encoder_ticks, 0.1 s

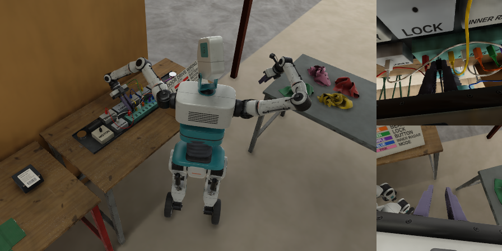R joints 31 128 -12 117 140 -66 -22, 369 -354 337, 41 29 -87, 57 -82 -1, 31. L joints 103 33 126 67 36 102 -24, 222 513 78, -41 -65 -64, 85 -53 0, 14. Torso joints 376. Base. Camera -1241 -21 1496, 69 6 -72, 13 -99 5
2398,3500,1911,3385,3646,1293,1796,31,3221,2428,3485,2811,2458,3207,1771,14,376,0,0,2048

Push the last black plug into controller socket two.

2399,3500,1910,3385,3646,1293,1796,31,3209,2433,3494,2804,2462,3202,1772,0,376,0,0,2048
